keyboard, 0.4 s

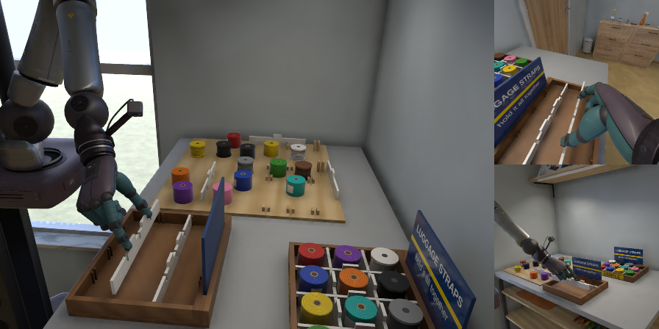R -185 375 558, 52 85 -6, -10 -1 -100, 60, tips 15 -5 124, 15 95 125, 6 44 66, -10 42 59, -21 39 54. Base. Camera 455, 1 41 91, 100 -2 0

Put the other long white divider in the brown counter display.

> f1 s1 x15
